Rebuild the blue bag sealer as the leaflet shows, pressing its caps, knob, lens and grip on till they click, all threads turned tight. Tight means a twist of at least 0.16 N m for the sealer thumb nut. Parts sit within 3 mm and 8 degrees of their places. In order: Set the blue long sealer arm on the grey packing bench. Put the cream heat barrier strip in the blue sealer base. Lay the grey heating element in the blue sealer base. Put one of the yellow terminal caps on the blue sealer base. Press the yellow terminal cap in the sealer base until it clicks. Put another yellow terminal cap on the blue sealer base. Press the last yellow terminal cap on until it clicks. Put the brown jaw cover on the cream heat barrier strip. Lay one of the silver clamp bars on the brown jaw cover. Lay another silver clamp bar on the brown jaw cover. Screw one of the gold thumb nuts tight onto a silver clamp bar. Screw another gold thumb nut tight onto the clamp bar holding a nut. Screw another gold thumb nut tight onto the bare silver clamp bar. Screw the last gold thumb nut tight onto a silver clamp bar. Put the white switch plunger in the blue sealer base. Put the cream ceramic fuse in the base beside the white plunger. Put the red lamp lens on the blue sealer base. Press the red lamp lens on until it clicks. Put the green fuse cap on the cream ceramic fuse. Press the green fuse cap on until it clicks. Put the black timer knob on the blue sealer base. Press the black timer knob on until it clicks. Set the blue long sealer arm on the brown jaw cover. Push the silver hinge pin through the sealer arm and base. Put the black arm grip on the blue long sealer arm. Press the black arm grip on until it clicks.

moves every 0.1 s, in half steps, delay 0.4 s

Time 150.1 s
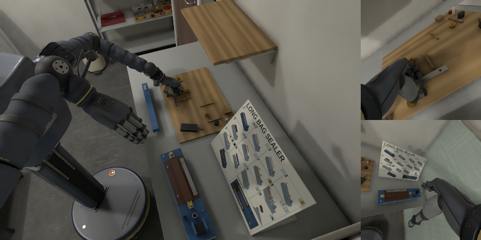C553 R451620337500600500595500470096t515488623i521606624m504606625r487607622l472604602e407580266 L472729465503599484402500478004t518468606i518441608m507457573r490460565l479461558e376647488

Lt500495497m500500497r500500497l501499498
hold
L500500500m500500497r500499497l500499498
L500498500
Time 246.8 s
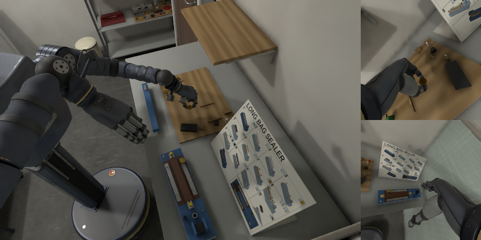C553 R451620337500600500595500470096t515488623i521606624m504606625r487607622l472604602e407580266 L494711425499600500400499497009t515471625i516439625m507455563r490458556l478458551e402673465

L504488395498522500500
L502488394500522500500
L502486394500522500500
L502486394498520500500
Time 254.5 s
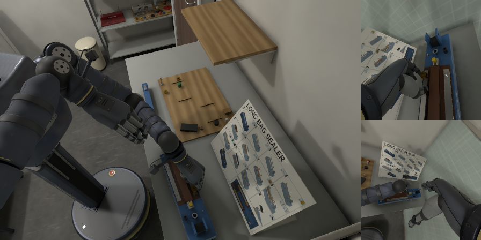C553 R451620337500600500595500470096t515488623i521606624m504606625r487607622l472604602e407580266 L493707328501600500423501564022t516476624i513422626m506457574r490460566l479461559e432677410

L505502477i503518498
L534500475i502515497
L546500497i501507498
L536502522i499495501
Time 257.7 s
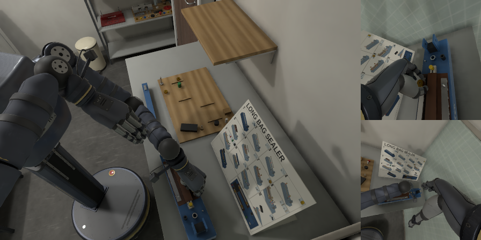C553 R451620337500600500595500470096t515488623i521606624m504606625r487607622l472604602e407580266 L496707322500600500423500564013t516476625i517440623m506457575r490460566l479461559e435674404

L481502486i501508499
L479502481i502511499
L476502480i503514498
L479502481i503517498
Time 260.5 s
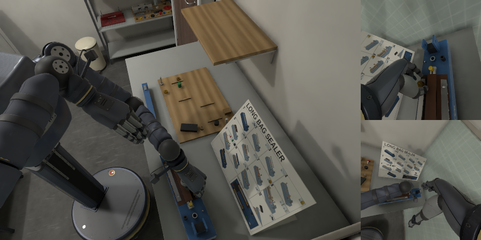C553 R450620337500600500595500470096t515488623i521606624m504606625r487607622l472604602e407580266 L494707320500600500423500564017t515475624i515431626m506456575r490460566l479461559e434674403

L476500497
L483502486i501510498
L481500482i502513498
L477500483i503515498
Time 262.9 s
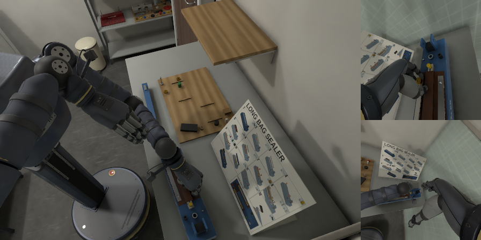C553 R450620337500600500595500470096t515488623i521606624m504606625r487607622l472604602e407580266 L494707320500600500423500564013t515476624i517439624m506457575r490460566l479461559e434674403

L476500497i500502500
L481502486i501509499
L479502481i502512499
L477502483i503515499
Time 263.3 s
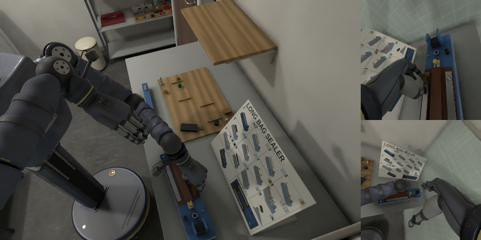C553 R451620337500600500595500470096t515488623i521606624m504606625r487607622l472604602e407580266 L493707327500600500423501564020t515476624i514425626m506457575r490460566l479461559e432677410

L481502484i503517498
L505502477i503519498
L534500475i501515497
L544500495i501508498
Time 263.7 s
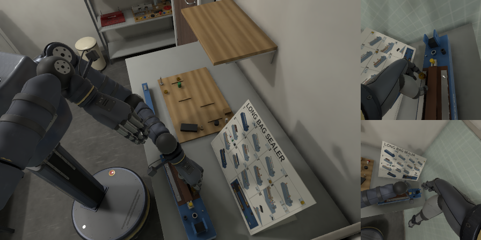C553 R451620337500600500595500470096t515488623i521606624m504606625r487607622l472604602e407580266 L492707326501600500423501564022t515476624i513420626m506457575r490460566l479461559e432677408

L536500522i499495501
L502500539i499492502
L468498536i498492501
L464500517
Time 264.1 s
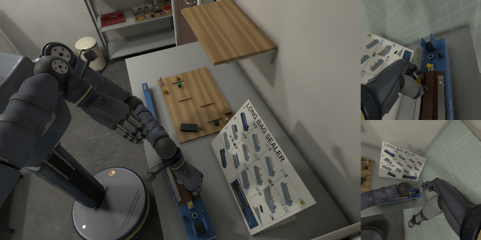C553 R450620337500600500595500470096t515488623i521606624m504606625r487607622l472604602e407580266 L494707321500600500423500564013t515476624i516439624m506457575r490460566l479461559e434674403

L476500497
L481502486i502509499
L479502481i502512499
L478500481i503515499
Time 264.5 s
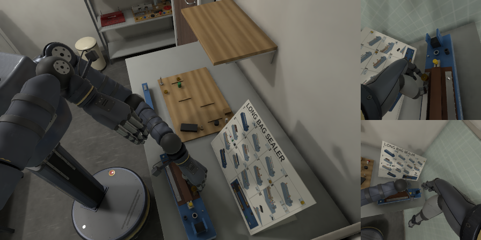C553 R451620337500600500595500470096t515488623i521606624m504606625r487607622l472604602e407580266 L493707327500600500423501564020t515476624i514424626m506457575r490460566l479461559e432677409

L479500483i503517499
L505502477i503518498
L534502475i501515497
L546500496
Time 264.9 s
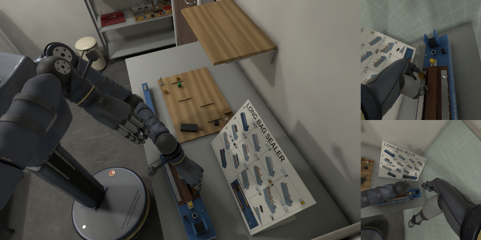C553 R451620337500600500595500470096t515488623i521606624m504606625r487607622l472604602e407580266 L491707325501600500423501564022t515476624i513420626m506457575r490460566l479461559e432677408

L536500522i499496501
L500500539i499492502
L468498536i499492501
L464500517
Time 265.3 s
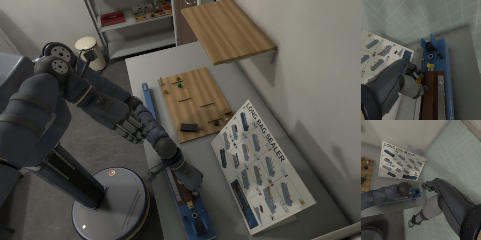C553 R450620337500600500595500470096t515488623i521606624m504606625r487607622l472604602e407580266 L494707320500600500423500564013t515476624i516439624m506457575r490460566l479461559e434675403

L476500497
L481502486i501509499
L479500481i502512499e501500494
L478500481i502515499
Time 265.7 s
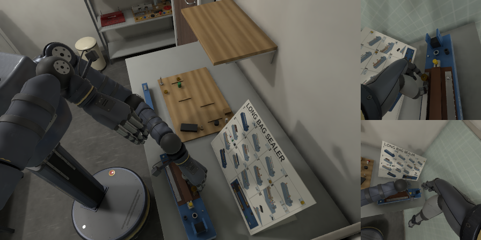C553 R451620337500600500595500470096t515488623i521606624m504606625r487607622l472604602e407580266 L494707327501600500423501564020t515476624i514425626m506456575r490460566l479461559e432677409

L481500484i503517499
L505502477i503519498
L534502475i502516497
L544500495
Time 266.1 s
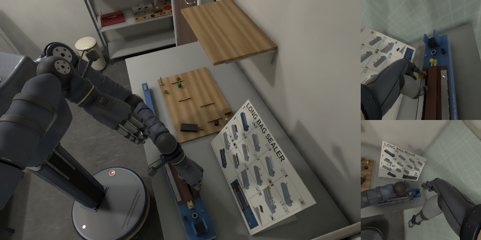C553 R451621337500600500595500470096t515488623i521606624m504606625r487607622l472604602e407580266 L491707325501600500423501564022t515476624i513420626m506457575r490460566l479461559e432677408

L536500524i499495501
L502500539i499491502
L468500536
L464500517
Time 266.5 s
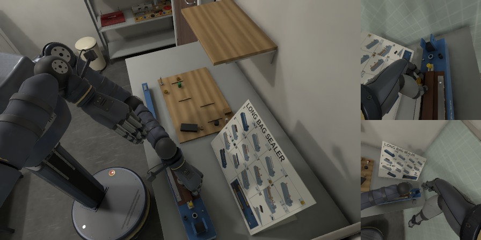C553 R450620337500600500595500470096t515488623i521606624m504606625r487607622l472604602e407580266 L494707321500600500423500564013t515476624i517440624m506457574r490460566l479461559e434674403

L476500497i500502499
L481502484i501509499
L479502481i502512499
L475500482i502514498
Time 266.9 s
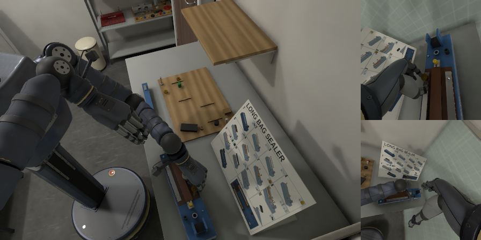C553 R451620337500600500595500470096t515488623i521606624m504606625r487607622l472604602e407580266 L493707327501600500423501564020t515476624i515424626m506456575r490460566l479461559e432677410

L479500483i502517498
L505502477i502519497
L533500472i502516497
L531500478
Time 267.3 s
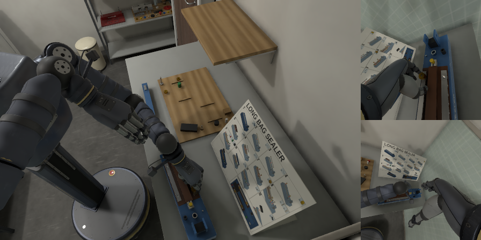C553 R451620337500600500595500470096t515488623i521606624m504606625r487607622l472604602e407580266 L492707326501600500423501564022t515476624i513420626m506457575r490460566l479461559e432677408

Li500496501
L502500498i499492502
Li499492502
hold
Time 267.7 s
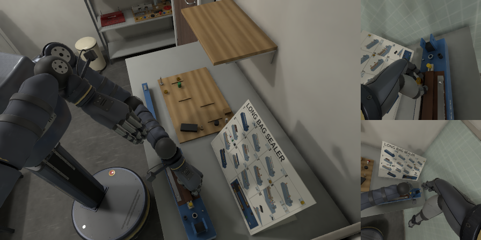C553 R450620337500600500595500470096t515488623i521606624m504606625r487607622l472604602e407580266 L493707320500600500423500564013t515476624i516439623m506457574r490460566l479461559e434675402

hold
hold
L515500516
L523500534
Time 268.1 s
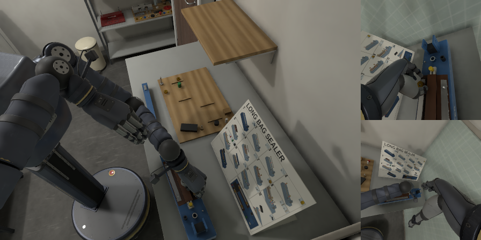C553 R450620337500600500595500470096t515488623i521606624m504606625r487607622l472604602e407580266 L494707320500600500423500564016t515476624i515432625m506456575r490460566l479461559e434675402

L501500541
L470500536
L466500517
L476500497
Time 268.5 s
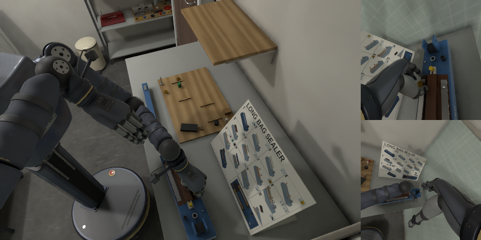C553 R451620337500600500595500470096t515488623i521606624m504606625r487607622l472604602e407580266 L496707322500600500423500564018t515477624i515431625m506456575r490460566l479461559e435674404

L481502486i501509499
L479502481i502512499
L478500481i502514498
L481500482i503517498
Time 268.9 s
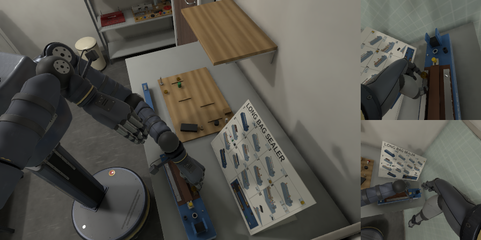C553 R451620337500600500595500470096t515488623i521606624m504606625r487607622l472604602e407580266 L493707327501600500423501564021t515476624i514422626m506457575r490460566l479461559e432677409

L505502477i503518497
L532502474i502518497
L544500495i501509498
L534500522i499497501
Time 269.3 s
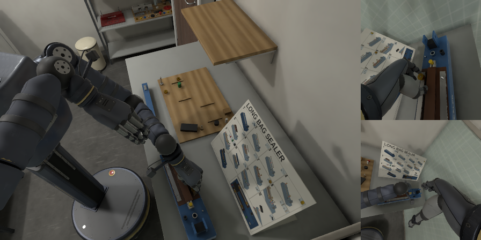C553 R451620337500600500595500470096t515488623i521606624m504606625r487607622l472604602e407580266 L491707324501600500423501564022t515476624i514422626m506457575r490460566l479461559e432677407

L500500537i499492502
L470498536i499492502
L465498519i499495501
L476502499
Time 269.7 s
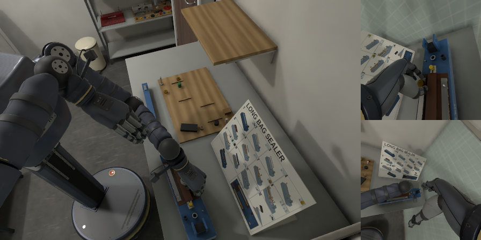C553 R450620337500600500595500470096t515488623i521606624m504606625r487607622l472604602e407580266 L496707322500600500423500564013t515476624i516440623m506457574r490460566l479461559e434674404

L482504488i501509499
L481502484i502512498e501498494
L477502483i502514498
L479500481i503517498
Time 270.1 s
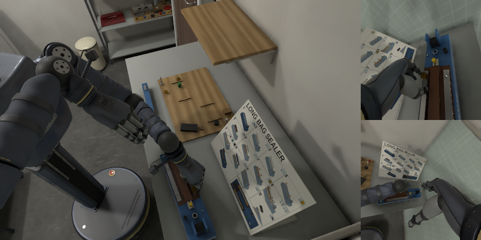C553 R451620337500600500595500470096t515488623i521606624m504606625r487607622l472604602e407580266 L493707327501600500423501564022t515476624i514421626m506456575r490460566l479461559e432677409

L500500471i503519498
L527500469i503521497
L542500495
L536500522i500497500
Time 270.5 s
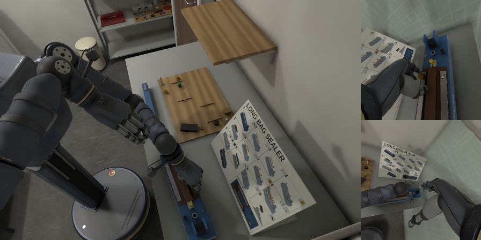C553 R451620337500600500595500470096t515488623i521606624m504606625r487607622l472604602e407580266 L491707325501600500423501563022t515476624i513420626m506457575r490460566l479461559e432677408

L502502539i499491502
L470500536
L464500517i499495501
L475498495
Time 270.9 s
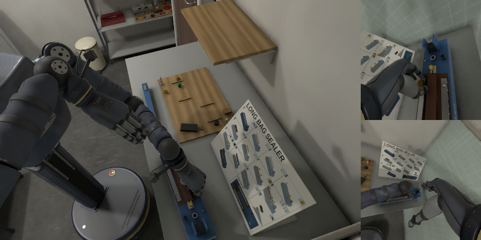C553 R450620337500600500595500470096t515488623i521606624m504606625r487607622l472604602e407580266 L495707321500600500423500564012t515476624i516440623m506457574r490460566l479461559e434674403

L481500484i501508499
L480502479i502511499
L474500478i502513499
L475500474i503514498
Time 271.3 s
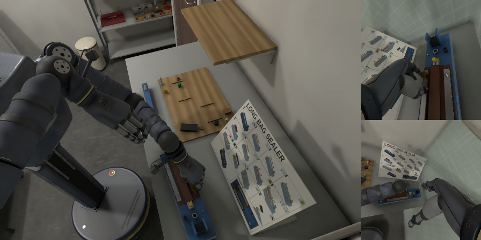C553 R451620337500600500595500470096t515488623i521606624m504606625r487607622l472604602e407580266 L493707328501600500423501564021t515476624i514423626m506456575r490460566l479461559e432677410

L494500460i503517498
R493498494 L516500454i504520497
L525492481i502514497
L517486508i500498500
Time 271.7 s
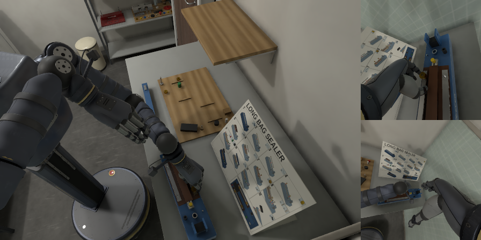C553 R452621338500600500595500470096t515488623i521606624m504606625r487607622l472604602e408580266 L492707326501600500422501563022t515476624i513420626m506457575r490460566l479461559e432677408

L512480521i498492502
R501500506 L506478520
L500482508i499496501
hold
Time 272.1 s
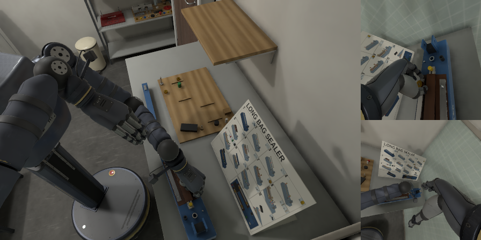C553 R450620336500600500595500470096t515488623i521606624m504606625r487607622l472604602e407580266 L494706320500600500423500564012t515476624i517440623m506457574r490460566l479461559e434674403

Li500499500
hold
Li500499500
L500500500t500504501i500494501m500500504
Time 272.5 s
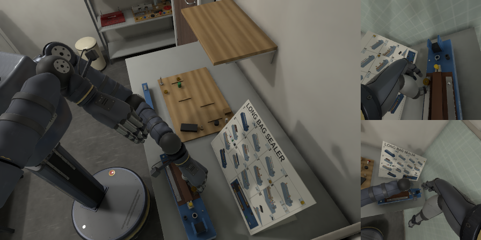C553 R451620338500600500595500470096t515488623i521606624m504606625r487607622l472604602e407580266 L495703323500600500423500564016t515475624i515432625m506456575r490460566l479461559e435674405

Lt500515502i500482502m499497520
Lt500527501i503475501m498477541
Lt501530498i507473498m500445543
Lt501522497i506482497m500448527
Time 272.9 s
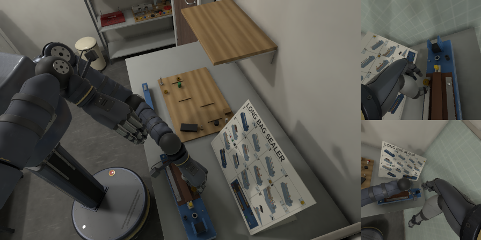C553 R451620337500600500595500470096t515488623i521606624m504606625r487607622l472604602e407580266 L495703323500600500423500564017t515475624i515431625m506456575r490460566l479461559e435674405

R500500500 Li505490497m502462507
Li503496499m501484500
hold
Lt500497501i500507501m500505500
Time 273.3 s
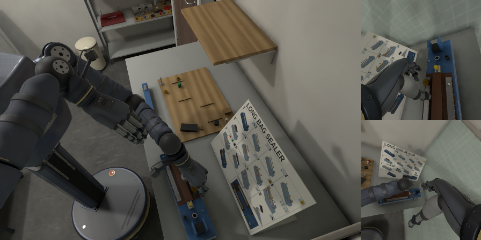C553 R451620337500600500595500470096t515488623i521606624m504606625r487607622l472604602e407580266 L495703323500600500423500564080t515505625i520400626m505419623r490460566l479461559e435674405

L498500500t500489501i500512501m500512500
L498500502i500514500m500512500
L498502502t500488500i500512500m500512500
Lt499489500i500513500m500512500
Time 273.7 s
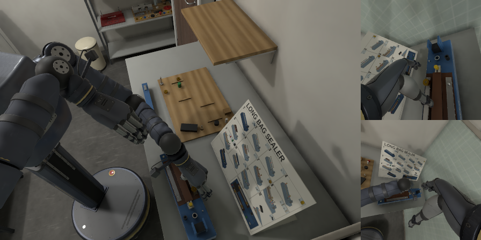C553 R451620337500600500595500470096t515488623i521606624m504606625r487607622l472604602e407580266 L495703323500600500423500564096t515512623i524394624m506395625r490460566l479461559e435674405

L500502500t499488500i500513500m500512500
L500502500t500487500i500512500m500512500
L500502500t500489500i500512500m500512500
L500502500t500490500i500505500m500510500
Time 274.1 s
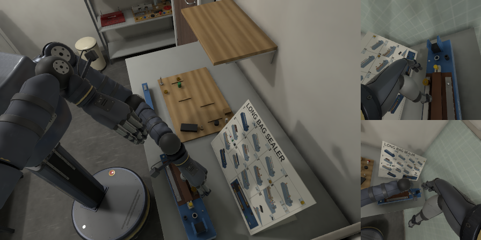C553 R451620337500600500595500470096t515488623i521606624m504606625r487607622l472604602e407580266 L495703323500600500423500564072t515498624i524412625m506411625r490460566l479461559e435674405

L500502500t500491500i500504500m500505500
L498502500t501497499i500503499m500502499
L498504500t502483496i499512498m500510497r500500498l500499498
L500504500t500497500i500501500m500502500r499500500l500499500
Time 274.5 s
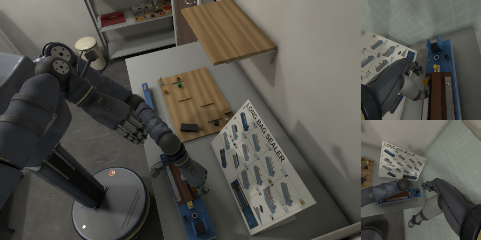C553 R451620337500600500595500470096t515488623i521606624m504606625r487607622l472604602e407580266 L495703323500600500423500564044t515485624i524426625m506424625r490460566l479461559e435674405

L500506500t501485496i499505499m500507498r500500498l500500499
L500506500t499506502i501495501m500495502r500500501l500501501
L500508500
L500508500
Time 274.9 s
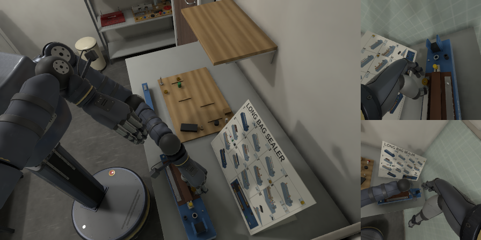C553 R451620337500600500595500470096t515488623i521606624m504606625r487607622l472604602e407580266 L495704323500600500423500564020t516470623i523436624m506435624r490460565l479461558e435674405

L500510500
L500508500i500499500
L500506500t500501500
L500504500
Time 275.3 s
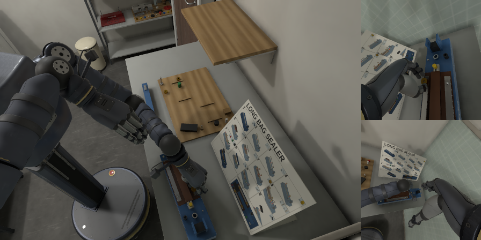C553 R451620337500600500595500470096t515488623i521606624m504606625r487607622l472604602e407580266 L495705323500600500423500564027t515473624i524432625m506431625r490460566l478461559e434675405

hold
hold
L498500500
hold
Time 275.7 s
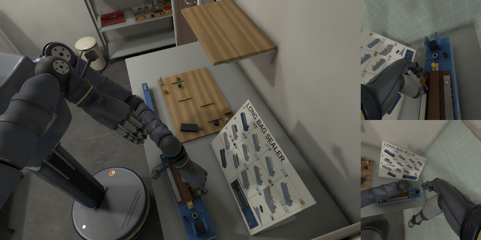C553 R451620337500600500595500470096t515488623i521606624m504606625r487607622l472604602e407580266 L495707323500600500423500564030t515475625i524431625m506430626r490460566l478461559e434675405

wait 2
Lt500494500i500504500m500506500
hold
Li500504501m500506500
Lt500495500i500504500m500506500
Lt500501500i500505500m500506500
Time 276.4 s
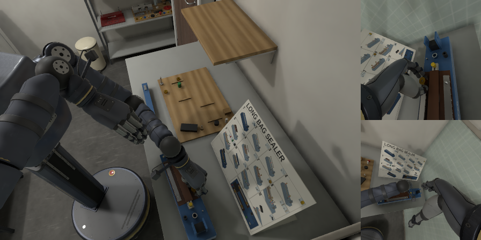C553 R451620337500600500595500470096t515488623i521606624m504606625r487607622l472604602e407580266 L495707323500600500423500564028t515474625i524432625m506432626r490460566l478461559e434675405

Lt500501500i500506500m500501500
Li500506500m500500499
Lt501491498i499503499m500506498
Lt502480494i498507497m500511496r500500498l501499498
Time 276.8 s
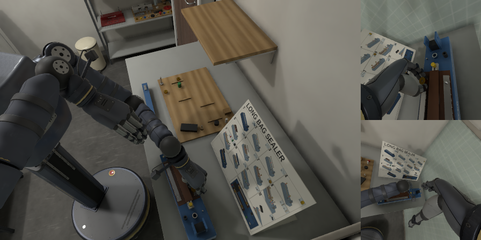C553 R451620337500600500595500470096t515488623i521606624m504606625r487607622l472604602e407580266 L495707323500600500423500564018t515470625i524437626m506438627r490460566l478461559e434675405

L500500502t502476492i497510496m500513495r500500497
Li498510496r500500497l501499497
Li498511496m499513494r500500497
Lr500500497l500500498
Lt503477492r500500497l500500498
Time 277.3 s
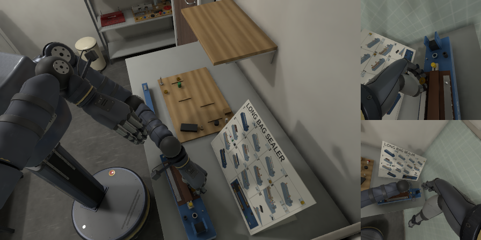C553 R451620337500600500595500470096t515488623i521606624m504606625r487607622l472604602e407580266 L495707323500600500423500564014t515469624i524439626m506440626r490460564l479461558e434675405

hold
L500500502500508500500t503476491i498512496r500499497l500499498
L500498502500524500500t504473489i498513495m499515493l500499498
L500498502500534500500t504470488i497515494m499516492r500499498l500499498
L502498500500536500500t503470488m500517492r500499498l500499498
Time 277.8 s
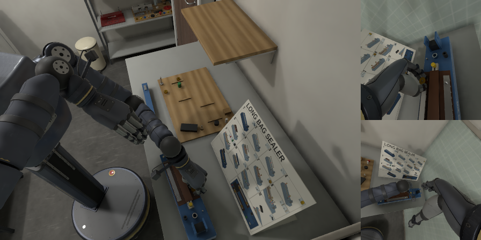C553 R451620337500600500595500470096t515488623i521606624m504606625r487607622l472604602e407580266 L495707323500600500423500564014t514469624i524440625m506440626r490460560l479460555e434675405

L502498500500538500500
L502498500500538500500t500477492i498512496m500512495
L500498500500538500500t497479492i498511496m499511495r499499499
L498500500500538500500t495479492m500510495
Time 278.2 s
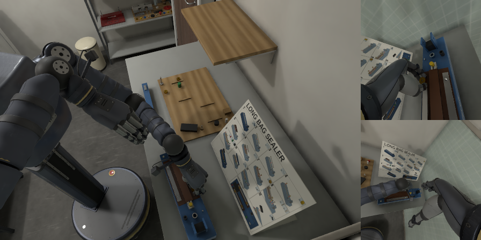C553 R451620337500600500595500470096t515488623i521606624m504606625r487607622l472604602e407580266 L495707323500600500436500577012t516467624i524440625m505441626r490459558l478459552e436673407

L500500500500538500500t494478491i498512495r500498499
L498498500500538500500t494475490i498514495m500511494
L496498499498530500500t494472488i497516494m499512493r500499500
Lt494471487m499513493
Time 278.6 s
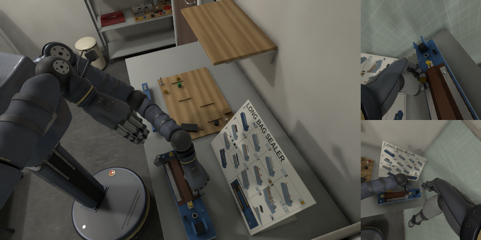C553 R451620337500600500595500470096t515488623i521606624m504606625r487607622l472604602e407580266 L496707323500600500460500592012t520467624i524439626m505442625r490458556l478458551e439669408

L498498500500504500500i497516494
Lt493472488
hold
Lt492472488
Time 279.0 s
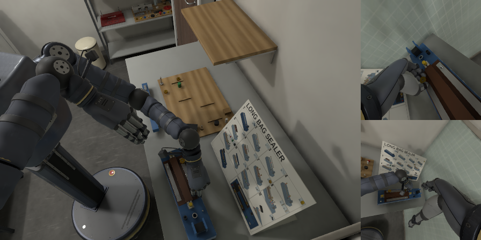C553 R451620337500600500595500470096t515488623i521606624m504606625r487607622l472604602e407580266 L496708323500600500482500598011t520467624i524439625m505443625r490457556l478458551e441667407

hold
Lt491472487
hold
hold
Lt496479492i497512496m501509496
